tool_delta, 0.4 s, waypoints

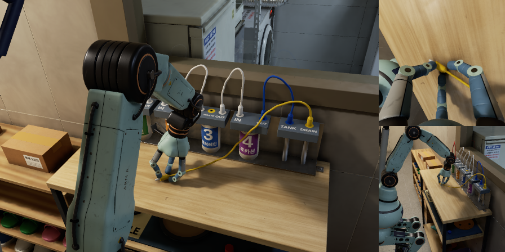R -107 699 757, -29 95 -10, 90 31 31, 26, tips 0 -21 147, 19 10 147, -19 11 146. Base. Camera 718, -3 57 82, 100 5 0

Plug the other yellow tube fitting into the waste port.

R500496505500500500501t500500500i500500500m500500500 B500500500
